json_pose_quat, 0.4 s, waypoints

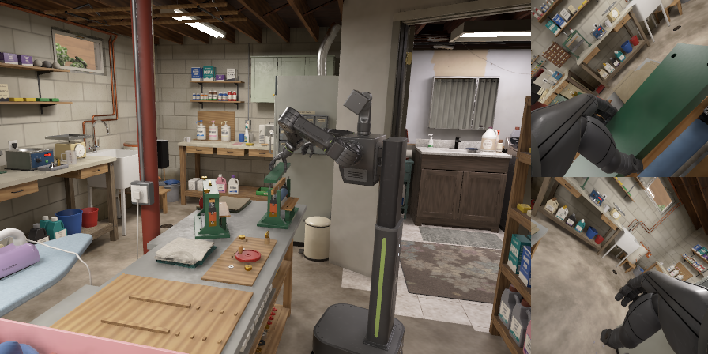R 564 -519 302, 19 -6 -98, 96 -18 19, 44, tips 12 11 105, 18 67 105, 4 67 105, -11 68 102, -23 70 92. L 517 5 278, 1 -1 -100, -99 -17 0, 61, tips 14 -3 105, 17 -77 106, 3 -77 105, -11 -77 102, -22 -73 92. Base. Camera -404 1861 667, 47 -86 -20, -88 -48 2
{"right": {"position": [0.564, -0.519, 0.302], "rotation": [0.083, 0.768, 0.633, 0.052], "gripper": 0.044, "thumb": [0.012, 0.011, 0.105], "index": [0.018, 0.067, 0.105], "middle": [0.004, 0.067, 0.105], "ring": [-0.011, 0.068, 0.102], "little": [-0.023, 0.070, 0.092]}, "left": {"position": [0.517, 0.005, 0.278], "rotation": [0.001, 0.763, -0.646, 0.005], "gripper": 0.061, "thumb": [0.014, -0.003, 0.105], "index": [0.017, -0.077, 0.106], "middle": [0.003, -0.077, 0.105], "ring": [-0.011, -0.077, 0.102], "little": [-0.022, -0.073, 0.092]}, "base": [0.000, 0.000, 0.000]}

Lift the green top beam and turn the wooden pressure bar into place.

{"right": {"position": [0.563, -0.520, 0.302], "rotation": [0.084, 0.768, 0.633, 0.052], "gripper": 0.043, "index": [0.018, 0.068, 0.106], "middle": [0.004, 0.066, 0.105], "ring": [-0.010, 0.068, 0.102], "little": [-0.023, 0.069, 0.092]}, "left": {"position": [0.521, 0.074, 0.307], "rotation": [-0.008, 0.768, -0.640, -0.013], "gripper": 0.047, "thumb": [0.015, -0.048, 0.093], "index": [0.017, -0.053, 0.104], "middle": [0.003, -0.062, 0.103], "ring": [-0.011, -0.069, 0.102], "little": [-0.023, -0.073, 0.092]}}
